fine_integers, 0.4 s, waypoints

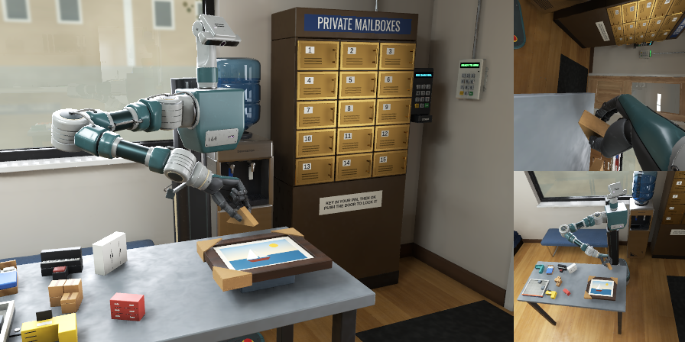R 450 -138 79, 64 30 -71, -43 90 0, 23, tips 15 27 124, 24 64 126, 6 65 125, -9 40 60, -21 40 54. Base. Camera 1413 -803 479, -78 58 -23, 60 80 0
44975,-13779,7902,-5203,23071,2156,2251,1484,2662,12448,2426,6371,12587,632,6456,12514,-944,3998,5997,-2102,3962,5449,0,0,0

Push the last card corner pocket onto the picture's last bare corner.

44971,-13759,7874,-5081,23109,2082,771,1597,3839,12158,2312,5659,12399,605,5963,12382,-944,4098,5697,-2117,4105,5159,158,87,30
